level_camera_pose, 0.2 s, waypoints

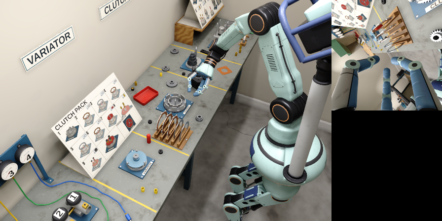R 145 910 1038, -47 59 -66, 87 44 -22, 29, tips 0 -27 147, 17 10 147, -17 10 147. Base. Camera 1111, 0 71 71, 100 0 0
R536728509453559434587544478029t500500500i500500500m500500500 B500500500

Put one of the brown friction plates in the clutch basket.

R531733507458563435591528469020t500503499i495497498m505497498
